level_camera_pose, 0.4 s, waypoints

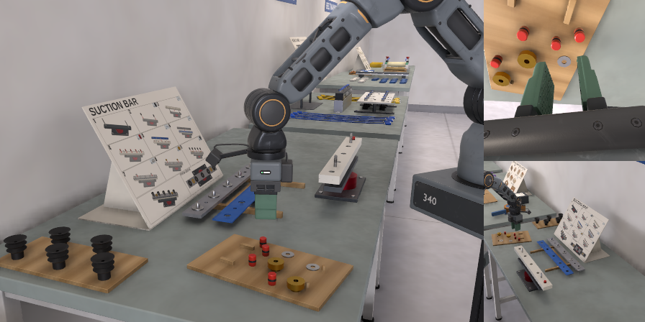R 45 317 813, 1 100 1, 8 -1 100, 30. Base. Camera 416, 0 27 96, 100 0 0
R511579453501600501508499600030 B500500500

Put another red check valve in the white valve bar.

R505591441500600500513500599030
